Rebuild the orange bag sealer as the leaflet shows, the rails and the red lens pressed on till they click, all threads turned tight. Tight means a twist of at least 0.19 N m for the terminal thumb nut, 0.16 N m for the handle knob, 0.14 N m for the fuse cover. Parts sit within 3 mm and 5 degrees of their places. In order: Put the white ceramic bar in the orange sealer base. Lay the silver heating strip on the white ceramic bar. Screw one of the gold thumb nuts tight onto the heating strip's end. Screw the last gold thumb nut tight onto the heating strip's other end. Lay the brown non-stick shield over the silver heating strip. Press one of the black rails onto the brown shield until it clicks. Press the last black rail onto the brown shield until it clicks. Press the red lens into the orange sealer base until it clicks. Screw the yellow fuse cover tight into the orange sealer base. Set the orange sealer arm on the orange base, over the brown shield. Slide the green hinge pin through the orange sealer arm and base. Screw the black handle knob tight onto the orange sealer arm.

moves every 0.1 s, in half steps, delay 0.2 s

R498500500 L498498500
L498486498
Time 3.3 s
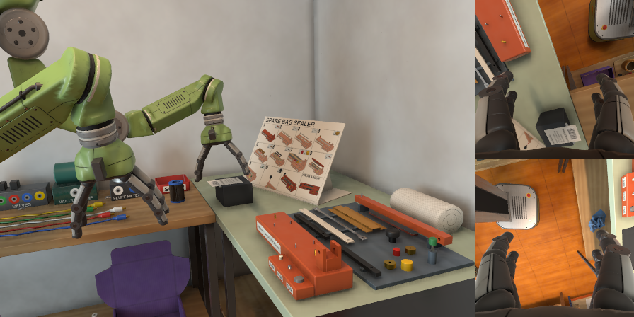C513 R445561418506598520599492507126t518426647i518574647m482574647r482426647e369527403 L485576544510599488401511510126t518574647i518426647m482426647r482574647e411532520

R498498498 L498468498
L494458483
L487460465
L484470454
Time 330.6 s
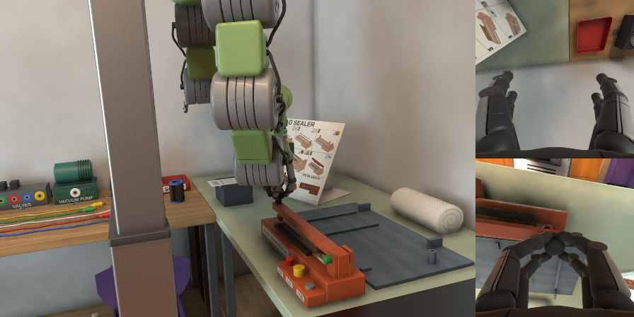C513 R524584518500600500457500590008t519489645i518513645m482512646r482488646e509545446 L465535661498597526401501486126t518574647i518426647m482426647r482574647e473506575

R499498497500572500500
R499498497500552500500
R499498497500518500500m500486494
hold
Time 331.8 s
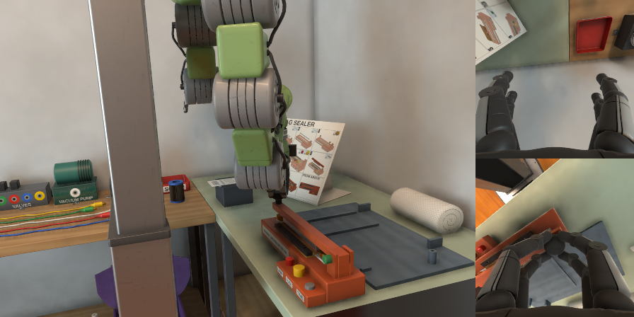C513 R524584518500600500525500597008t519489645i518513645m482512646r482488646e509547446 L465535661498597526401501486126t518574647i518426647m482426647r482574647e473506575

R499498497500550500500i500484493m500485493r500518492
R499498497500518500500i500485493m500486494r500516492
Ri500484493m500485493r500518492
Rt500512495i500481491m500482492r500520490
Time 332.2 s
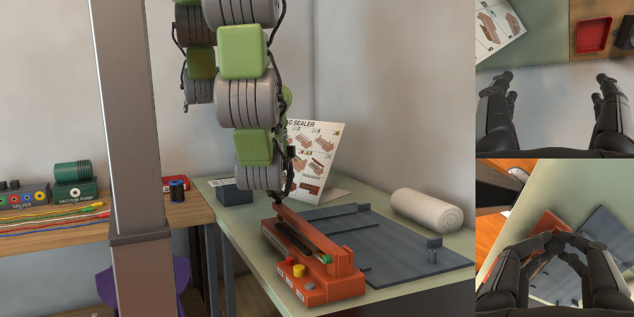C513 R524584518500600500557500582008t519489645i518513645m482512646r482488646e509548447 L465535661498597526401501486126t518574647i518426647m482426647r482574647e473506575

R497498497500506500500t499514494i500478489m500479490r500524488
R497498497500538500500
R499498497500566500500t499514493m500478488
R499498497498550499500r500523488
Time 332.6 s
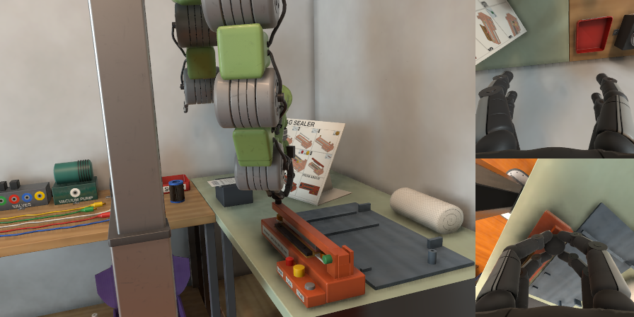C513 R524584518499600500562500579007t519490645i518513645m482512646r482488646e509548447 L465535661498597526401501486126t518574647i518426647m482426647r482574647e473506575

R499498497498520499500
hold
hold
Rt499512494i500479490
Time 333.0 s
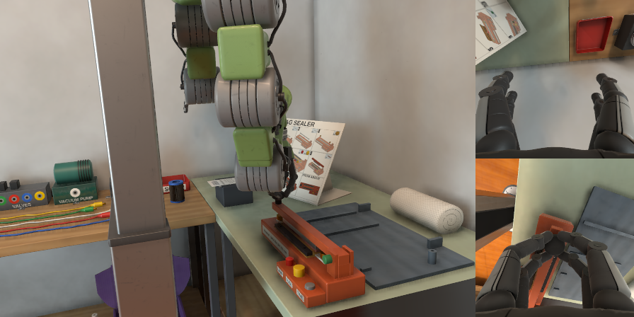C513 R524584518500600500582500558006t519490645i518512645m482512646r482488646e509549447 L465535661498597526401501486126t518574647i518426647m482426647r482574647e473506575

Rt499507496i500486493m500485492r500515492
Rt499496500i500500499m500500498r500501498
Rt499488502i500509502m500510501r500490501
Rt499487502i500512502m500512501r500489501
Rt500489502i500511502m500511502r500489501
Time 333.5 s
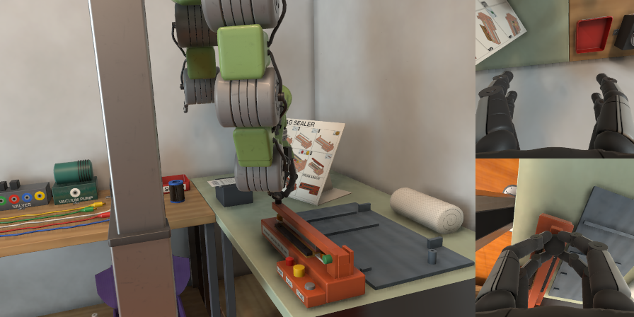C513 R524585518500600500582500558010t519487645i518513644m482513645r482487645e509549447 L465535661498597526401501486126t518574647i518426647m482426647r482574647e473506575

Rt500497501i500505501m500504501r500495501
Ri500501500r500499500
R499498497500492500500
R499498497500454500500
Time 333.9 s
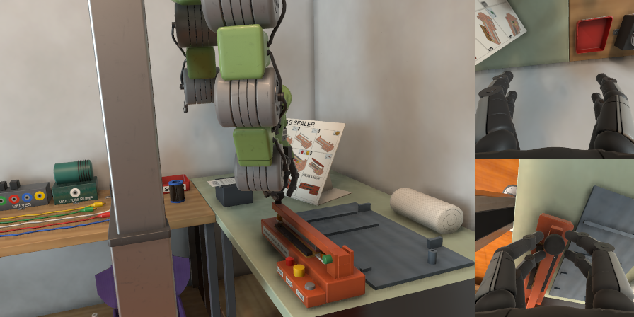C513 R524584518500600500582500557032t518476647i518524647m482524647r482476647e509548447 L465535661498597526401501486126t518574647i518426647m482426647r482574647e473506575

R499500497500414500500
R499500497502396501500
R499498497502394501500
R499498497500394500500
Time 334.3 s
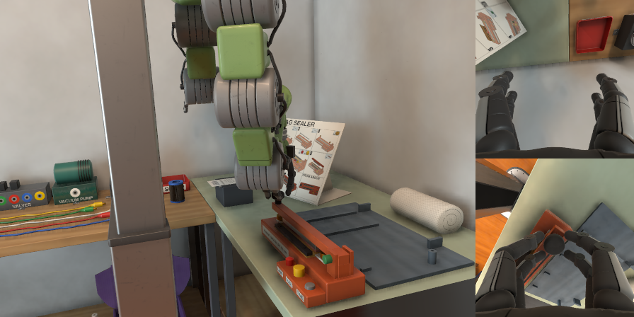C513 R524584518500600499558501582031t518477647i518523646m482523647r482476647e509548447 L465535661498597526401501486126t518574647i518426647m482426647r482574647e473506575

R499498497501392498500
R499498497500392500500
R499500497500394500500
R499500497500394500500
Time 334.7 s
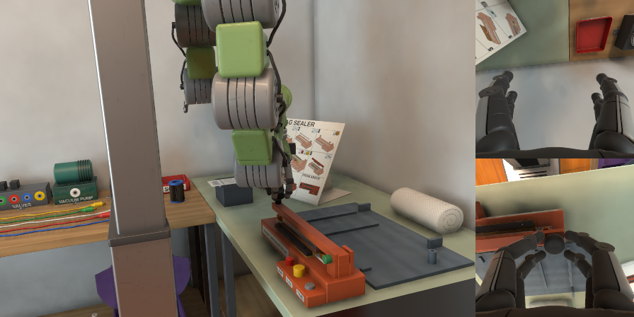C513 R524584518500600500470500595031t518477647i518523646m482523647r482476647e509546446 L465535661498597526401501486126t518574647i518426647m482426647r482574647e473506575

R499498497500394500500
R499498497500394500500
R499500497500402500500
R499502497500438500500
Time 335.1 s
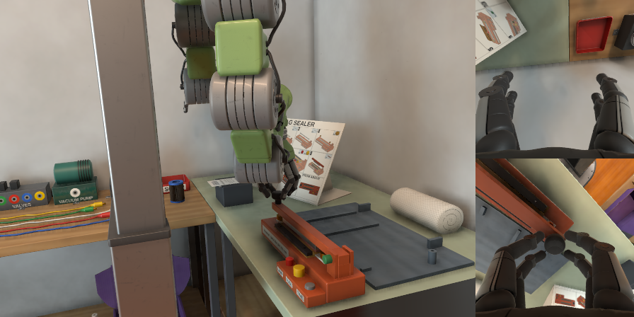C513 R524584518500600500410500544031t518477647i518523646m482523647r482476647e509544446 L465535661498597526401501486126t518574647i518426647m482426647r482574647e473506575

R499504497
R499504497
hold
hold
